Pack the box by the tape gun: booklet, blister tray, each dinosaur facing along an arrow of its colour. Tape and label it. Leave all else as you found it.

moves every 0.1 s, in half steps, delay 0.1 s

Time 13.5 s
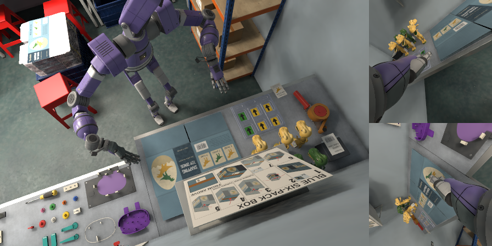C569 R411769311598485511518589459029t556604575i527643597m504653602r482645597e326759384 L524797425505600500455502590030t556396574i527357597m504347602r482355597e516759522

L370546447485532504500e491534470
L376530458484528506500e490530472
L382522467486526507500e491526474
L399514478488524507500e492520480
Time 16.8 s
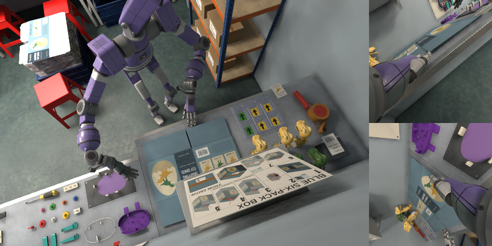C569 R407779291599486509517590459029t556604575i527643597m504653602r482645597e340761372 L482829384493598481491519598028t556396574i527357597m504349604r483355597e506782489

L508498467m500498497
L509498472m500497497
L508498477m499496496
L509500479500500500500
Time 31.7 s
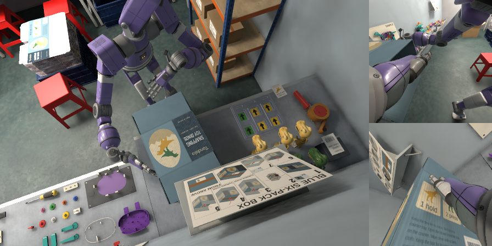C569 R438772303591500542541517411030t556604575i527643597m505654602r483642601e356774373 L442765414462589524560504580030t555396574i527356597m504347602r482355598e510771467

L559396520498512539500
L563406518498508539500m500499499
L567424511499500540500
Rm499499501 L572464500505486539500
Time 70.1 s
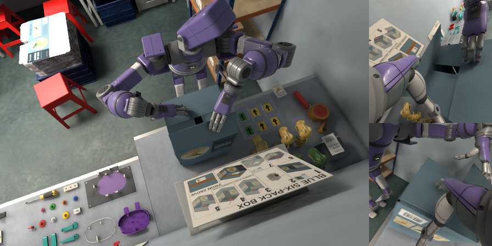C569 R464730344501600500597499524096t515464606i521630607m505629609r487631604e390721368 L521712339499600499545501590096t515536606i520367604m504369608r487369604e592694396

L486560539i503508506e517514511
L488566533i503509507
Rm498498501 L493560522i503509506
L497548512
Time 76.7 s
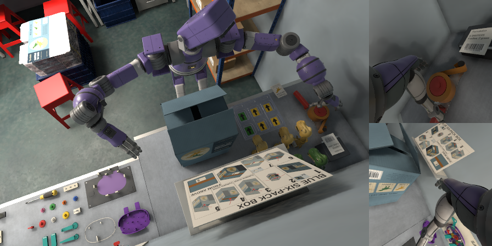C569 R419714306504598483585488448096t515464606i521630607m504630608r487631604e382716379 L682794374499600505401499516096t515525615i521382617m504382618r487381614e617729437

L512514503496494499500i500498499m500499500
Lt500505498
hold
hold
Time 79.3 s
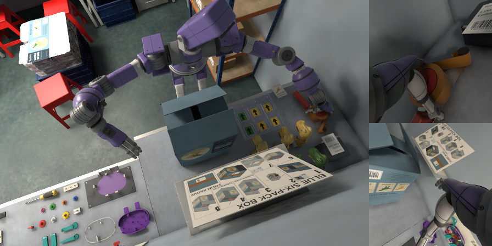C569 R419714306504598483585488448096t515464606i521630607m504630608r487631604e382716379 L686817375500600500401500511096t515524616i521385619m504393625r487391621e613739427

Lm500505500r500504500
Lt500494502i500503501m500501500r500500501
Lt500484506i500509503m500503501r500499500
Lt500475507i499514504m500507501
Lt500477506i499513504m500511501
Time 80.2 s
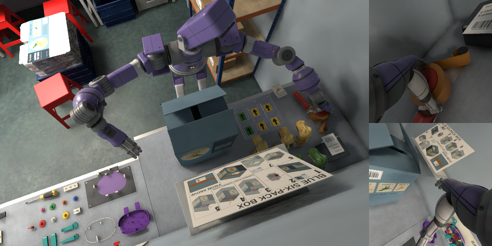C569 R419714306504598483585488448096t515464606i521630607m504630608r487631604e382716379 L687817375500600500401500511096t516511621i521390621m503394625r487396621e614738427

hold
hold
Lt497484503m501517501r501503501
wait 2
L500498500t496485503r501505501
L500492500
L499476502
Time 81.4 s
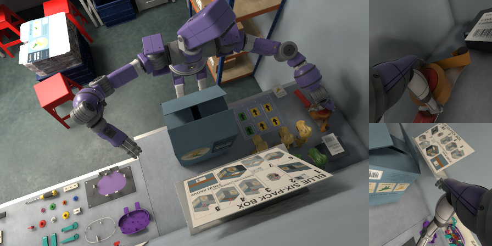C569 R419714306503598483585488448096t515464606i521630607m504630608r487631604e382716379 L686809376501600500401501510096t516513621i521391621m504395626r488398622e615734433

L490428529499470502500
L489448534501454503500
L487468534502444501500
L486482536500440500500
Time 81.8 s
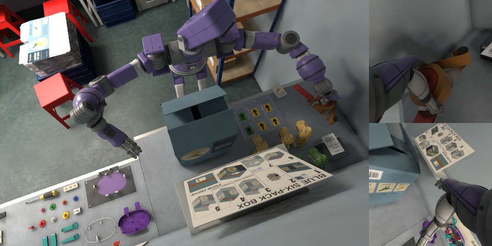C569 R419714306503598483585488448096t515464606i521630607m504630608r487631604e382716379 L684794382500600499401500488096t516511621i521391621m504395626r488397622e617728441

L487490537500444500500
L490496529502456501500e498494484
L494498520502472501500t496487503m501517501r500505501
L496496509502486501500
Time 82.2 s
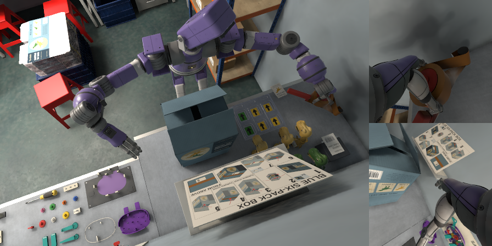C569 R419714306503598483585488448096t515464606i521630607m504630608r487631604e382716379 L682791390501600500413500450096t515511621i521391621m504395626r488398622e617728439

hold
hold
Lt498485503
hold
B499498500
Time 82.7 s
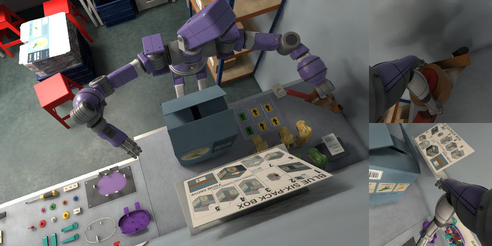C569 R419714306503598483585488448096t515464606i521630607m504630608r487631604e382716379 L681791391500600500417501445096t515514621i521392621m504396626r487398622e617727438

B497495499
B495491499
B493488499
B491485498
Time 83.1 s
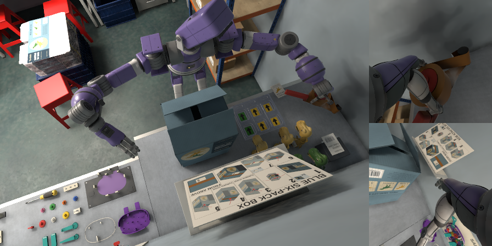C569 R416714307503598483584488448096t515464606i521630607m504630608r487631604e379716380 L678792392500600500416500445096t515513621i521392621m504396626r487398622e614727438

B489482497
B487478497
B486476497
B484473497
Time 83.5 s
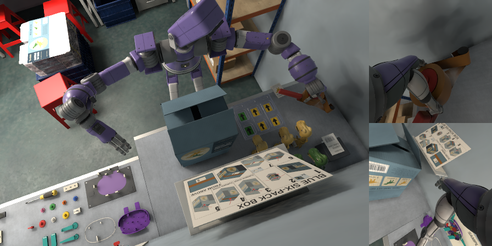C569 R405714311503598483584488447096t515464606i521630607m504630608r487631604e370716383 L668792393500600500416500446096t515513621i521392621m504396626r487398622e606727440

B482471496
L499496502t499486502r501506501 B481469496
B481468496
B480466496
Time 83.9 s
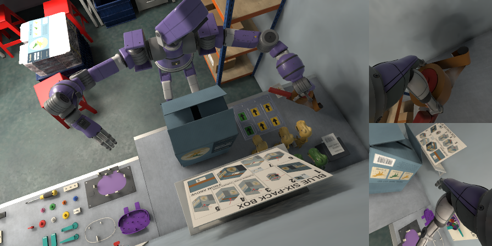C569 R389714317503598483583488446096t515464606i521630607m504630608r487631604e355716389 L653791396500600500415501447096t516512621i521391621m504396626r487398622e591727444

L498498499499500502500 B479464495
B478463495
L499496502 B477462495
Lt496487503i498515504 B476461495
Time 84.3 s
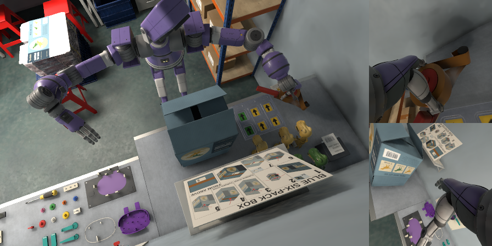C569 R369714324503598483583488445096t515464606i521630607m504630608r487631604e337716397 L635792399500600500415500448096t517512621i521392621m504396626r487399622e574727448

B477462495
B477461495
Li499515505r501505501 B478462495
B478464495
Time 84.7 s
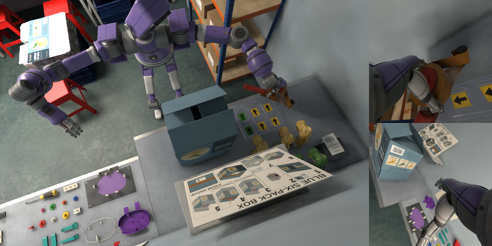C569 R348714332503598483582488444096t515464606i521630607m504630608r487631604e317716405 L615792403500600500414500449096t517513622i521390621m504394626r487398622e555727453

B478465495
Lt495486502i499519506 B479466495
B481467496
B482468496
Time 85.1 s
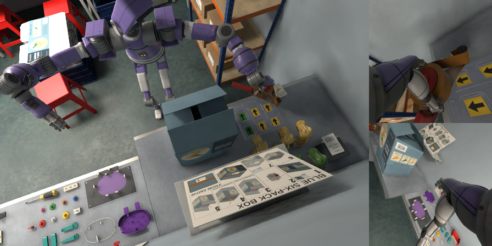C569 R330714340502598483581488442096t515464606i521630607m504630608r487631604e299716414 L597791407500600500413500451096t517512622i521387620m504394626r487397622e538727458

Li499518506 B483471496
B484474496
B486477497
B488479498
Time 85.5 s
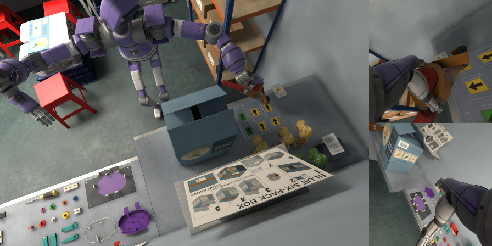C569 R314714346502598483580488441096t515464606i521630607m504630608r487631604e284716421 L582791410500600500412500452096t517512622i521386620m504393626r487396622e523727462

B490482498
B491486498
B493489498
B495492499
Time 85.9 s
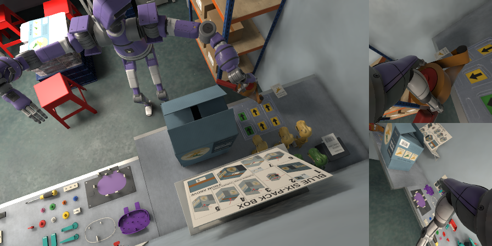C569 R305715350502598483580488441096t515464606i521630607m504630608r487631604e275716425 L574791412500600500412500452096t517512622i521386620m504393626r487396622e515727464

B497495500
Lt494485501i499521506m502519501r502506502
hold
hold
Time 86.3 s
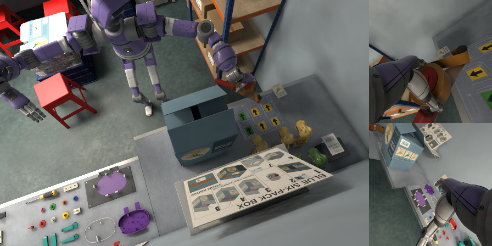C569 R303714351502598483580488441096t515464606i521630607m504630608r487631604e273716426 L572791413500600500412500452096t516511623i521386620m504393626r487396622e512727465

hold
hold
L487502508504500498500
L475512519511500495500
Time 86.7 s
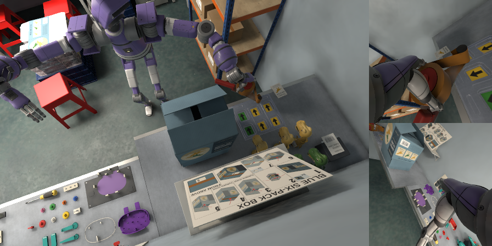C569 R304714351502598483580488441096t515464606i521630607m504630608r487631604e273716426 L572791413500600500412500452096t517510623i522387620m505393626r488395622e512727465

L457524536517500492500
L440534547521502490500
L424544560528502487500
L416548564530502484500
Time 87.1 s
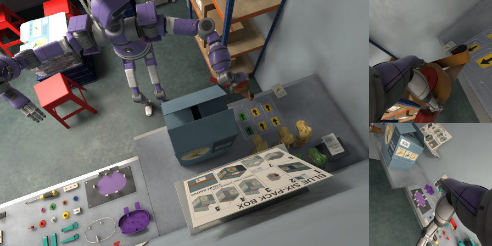C569 R304714351502598483580488441096t515464606i521630607m504630608r487631604e273716426 L562798422507599513412513454096t517510623i522387620m505393626r488395622e513728471

L413550565533500483500t495487501i499521506m500520501r501505501
L415550566532500485500
L415550566533502486500
L412550567533502486500
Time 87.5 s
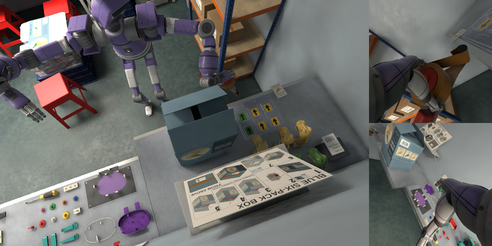C569 R304714350502598483580488441096t515464606i521630607m504630608r487631604e273716426 L544809438520591536415535460096t517510623i522388620m505393626r488395622e513731473

L414540553526502491500e493524464
L412532538518504495500
L410512509507506504500
L406496486497510512500e495500475
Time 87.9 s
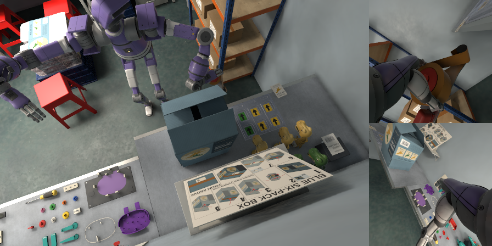C569 R304714351502598483580488441096t515464606i521630607m504630608r487631604e273716426 L525817448528582549417546470096t517510623i522388620m505393626r488395622e511737467

L403482462485512519500e497490479
L405472448479514524500e499488487
L402468442476516529500e499488487
L402468442476516529500e498488482
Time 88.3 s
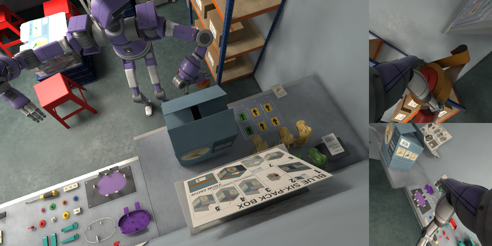C569 R304714350502598483580488441096t515464606i521630607m504630608r487631604e273716426 L504813440520591536408530475096t517510623i522388620m505393626r488395622e511736463

L402468442476514529500e493492474
L402468442474514528500i499522506m500519501r502505501e492490468
L404468443475516527500
L403468440475516527500
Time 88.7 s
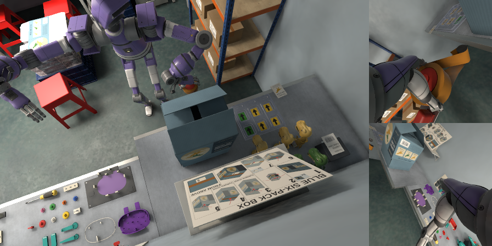C569 R304715351502598483580488441096t515464606i521630607m504630608r487631604e273716426 L482807427504599516402507482096t517510623i522388620m505393626r488395622e510734457

L403470440476516529500
L404470443476516529500
L402470442474516528500e480496455
L402472442475516527500e477494451
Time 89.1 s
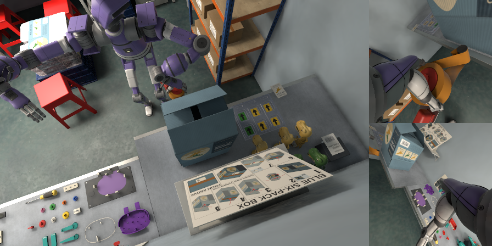C569 R304714351502598483580488441096t515464606i521630607m504630608r487631604e273716426 L460801414484599499401484495096t517510623i522388620m505393626r488395622e506734448

L405472441475516527500e475498454
L406472442475516527500e476500457
L404470443474516528500e473502458
L405470441474516528500e471506461
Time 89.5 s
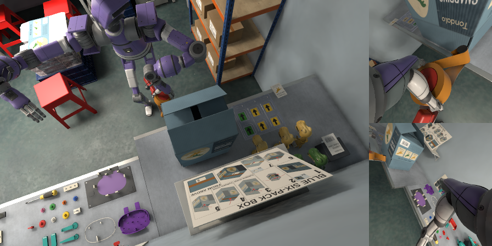C569 R304715351502598483580488441096t515464606i521630607m504630608r487631604e273716426 L438795400464592484407466512096t516510623i522388620m505393626r488395622e501734438

L406472442475516527500e470506463
L405474441475516527500e466508461
L407476441475516527500e466520465
L410478437477516523500e460548471
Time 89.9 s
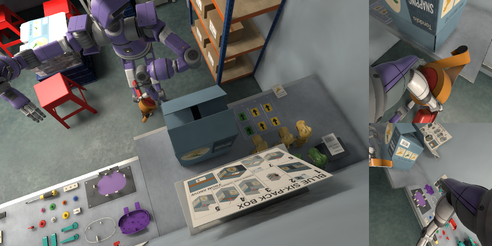C569 R304715351502598483580488441096t515464606i521630607m504630608r487631604e273716426 L417789388445579473417453530096t516510623i522388620m505393626r488395622e494735429

L430484429484514509500e452548468
L453496418493514493500e447516457
L480510407506512473500
L501518397514510457500t498487501i497522506r501507502
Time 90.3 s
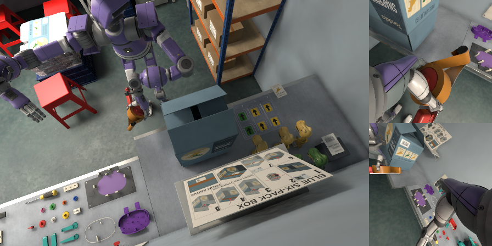C569 R304715351502598483580488441096t515464606i521630607m504630608r487631604e273716426 L403788371440576474422454543096t515510623i522388620m505393626r488395622e483742420

L514524389518510445500
L520530391521510440500e386468441
L519528400521510444500e379472451
L518524411519508450500e376486466
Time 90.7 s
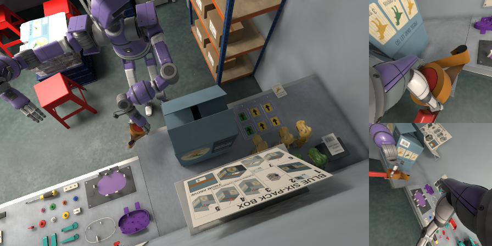C569 R304714350502598483580488441096t515464606i521630607m504630608r487631604e273716426 L407795348475596491412482545096t517509623i521388620m504393626r488395622e462737407

L514516435513506463500e400498481
L512510457507504476500i499522506r502505501e429502491
L507506478502502487500e462502496
L504498493
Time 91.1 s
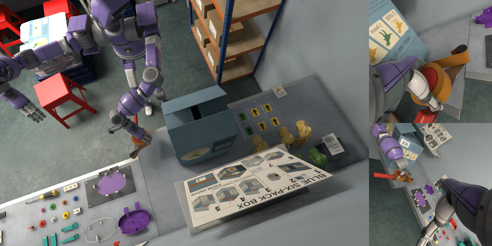C569 R304714350502598483580488441096t515464606i521630607m504630608r487631604e273716426 L410799336499600500412499548096t517509623i522388620m504393626r488395622e440736402

hold
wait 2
Lt495487501
L502498501
L503498502
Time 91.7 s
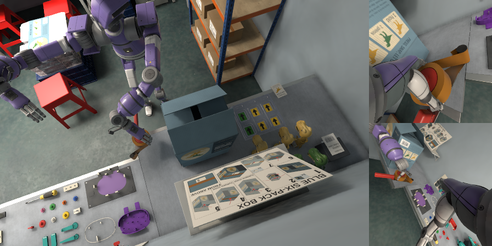C569 R304714350502598483580488441096t515464606i521630607m504630608r487631604e273716426 L410799336500600500412500548096t517509623i522388620m504393626r488395622e439735402

hold
hold
L500498500
hold
L500504500501500498500
